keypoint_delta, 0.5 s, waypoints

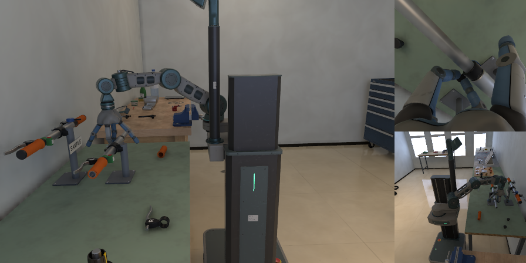R -393 384 1272, 3 100 0, 3 0 -100, 7, tips 0 -12 156, 109 0 150, 0 14 157, -109 0 150. Base. Camera 496, -1 26 97, 100 2 0

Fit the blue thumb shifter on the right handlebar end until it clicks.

R513488501465498492465498505t500517490i489500506m500472481r509500505 B500500500
